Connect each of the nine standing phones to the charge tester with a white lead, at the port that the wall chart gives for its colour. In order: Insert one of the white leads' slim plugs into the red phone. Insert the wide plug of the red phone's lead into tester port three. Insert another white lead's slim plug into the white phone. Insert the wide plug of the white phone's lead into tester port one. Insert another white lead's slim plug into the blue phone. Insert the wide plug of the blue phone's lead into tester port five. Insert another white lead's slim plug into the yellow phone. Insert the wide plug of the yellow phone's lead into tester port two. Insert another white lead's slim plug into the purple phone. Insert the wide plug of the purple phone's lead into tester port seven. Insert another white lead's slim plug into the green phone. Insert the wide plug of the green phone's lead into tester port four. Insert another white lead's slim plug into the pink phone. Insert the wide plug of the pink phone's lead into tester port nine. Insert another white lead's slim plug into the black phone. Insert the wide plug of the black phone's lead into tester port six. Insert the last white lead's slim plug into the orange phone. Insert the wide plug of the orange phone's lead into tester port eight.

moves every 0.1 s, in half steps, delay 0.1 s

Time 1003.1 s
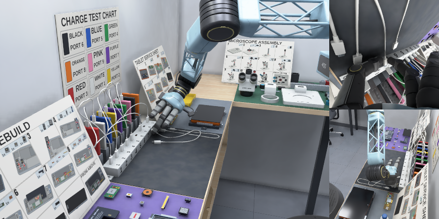C521 R492637544448566445507440421009t500486676i530621660m500519679r470624657e541522491

Rt500520489i500496503m500466481r500493506
Rt500521489i500493505m500468482r500492506
Rt500521489i500495504m500468483r500492506
Ri500497502r500492506
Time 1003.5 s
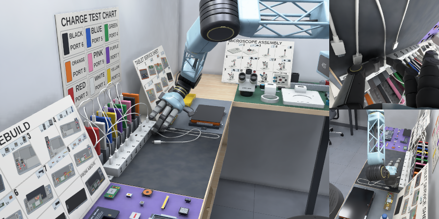C521 R492637544448566445507440421000t500489674i530611668m500513676r470617663e541522491

R502500499i500499501r500492505
Rr500492505
Ri500497502r500492505
Ri500498501r500492505
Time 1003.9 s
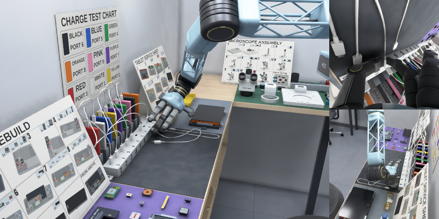C521 R492637544448566445507440421000t500489674i530609669m500513676r470607669e541522490

Rr500492505
R500496500i500499501r500492504
R502490499i500496502
R504482500
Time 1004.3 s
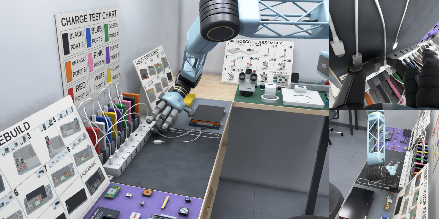C521 R492637544448566445507440421000t500489674i530607671m500513676r470598675e541522490

R508474498i500498501r500497501
R511466496i500497501
R516460496i500496502
R514466497
